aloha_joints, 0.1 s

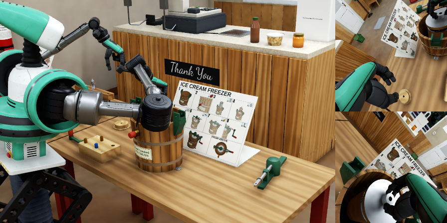R joints 85 39 -71 115 -128 86 -130, 509 -55 259, 3 -10 -99, 95 32 0, 20, tips 16 29 124, 24 63 125, 6 64 125, -10 43 56, -22 42 51. L joints 78 62 -44 98 84 -92 0, 519 298 342, -14 9 -99, -85 51 17, 24, tips 15 -27 125, 24 -67 125, 6 -67 126, -10 -40 66, -22 -39 60. Torso joints 229. Base. Camera -370 -1384 846, 54 76 -36, 81 -59 -4
[1.370, 1.082, -0.766, 1.713, 1.467, -1.604, 0.000, 0.25, 0.015, -0.027, 0.125, 0.024, -0.067, 0.125, 0.006, -0.067, 0.126, -0.010, -0.040, 0.066, -0.022, -0.039, 0.060, 1.476, 0.676, -1.235, 2.007, -2.235, 1.497, -2.263, 0.21, 0.016, 0.029, 0.124, 0.024, 0.063, 0.125, 0.006, 0.064, 0.125, -0.010, 0.043, 0.056, -0.022, 0.042, 0.051, 0.229, 0.000, 0.000, 0.000]

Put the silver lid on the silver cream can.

[1.370, 1.082, -0.766, 1.713, 1.467, -1.603, 0.000, 0.26, 0.014, -0.027, 0.125, 0.024, -0.066, 0.126, 0.006, -0.066, 0.126, -0.010, -0.041, 0.065, -0.021, -0.040, 0.060, 1.453, 0.684, -1.254, 2.014, -2.264, 1.474, -2.253, 0.05, 0.017, 0.049, 0.117, 0.022, 0.054, 0.122, 0.006, 0.054, 0.121, -0.010, 0.043, 0.056, -0.022, 0.042, 0.051, 0.229, 0.000, 0.000, 0.000]
